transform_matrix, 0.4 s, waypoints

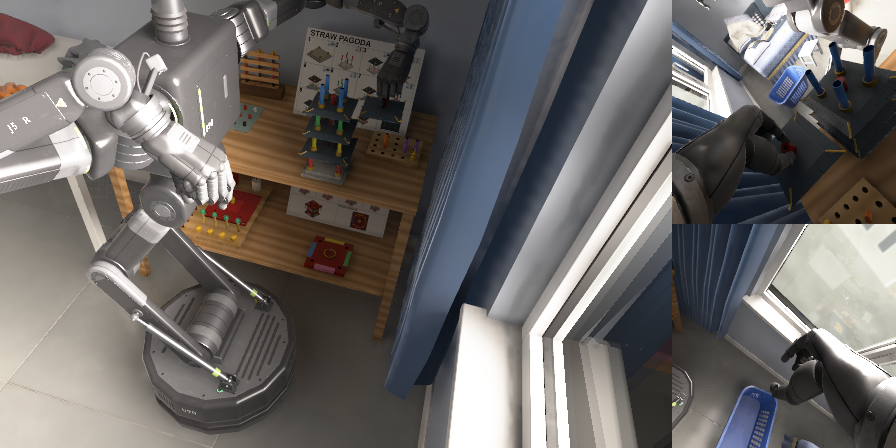R 206 -335 1231, 0 0 -100, 100 8 0, 23, tips 15 20 125, 15 73 125, 7 44 74, -10 40 66, -22 39 59. L 389 405 1036, 1 0 -100, 28 96 0, 5, tips 15 -32 124, 16 -59 126, 7 -45 63, -10 -43 56, -22 -41 51. Base. Camera 503 -854 1757, -12 70 -70, 97 24 8
right matrix: -0.085 0.996 0.004 0.206 0.996 0.085 -0.002 -0.335 -0.002 0.003 -1.000 1.231; gripper: 0.023; thumb: 0.015 0.020 0.125; index: 0.015 0.073 0.125; middle: 0.007 0.044 0.074; ring: -0.010 0.040 0.066; little: -0.022 0.039 0.059
left matrix: -0.959 0.284 0.011 0.389 0.284 0.959 -0.003 0.405 -0.011 0.000 -1.000 1.036; gripper: 0.005; thumb: 0.015 -0.032 0.124; index: 0.016 -0.059 0.126; middle: 0.007 -0.045 0.063; ring: -0.010 -0.043 0.056; little: -0.022 -0.041 0.051
base: 0.000 0.000 0.000

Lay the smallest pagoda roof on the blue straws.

right matrix: -0.085 0.996 0.004 0.206 0.996 0.085 -0.003 -0.335 -0.003 0.003 -1.000 1.231; index: 0.015 0.074 0.125; little: -0.021 0.039 0.059
left matrix: -0.965 0.264 0.006 0.365 0.264 0.965 -0.004 0.427 -0.007 -0.003 -1.000 1.114; gripper: 0.000; thumb: 0.016 -0.047 0.120; index: 0.018 -0.045 0.121; ring: -0.010 -0.044 0.056; little: -0.021 -0.041 0.051
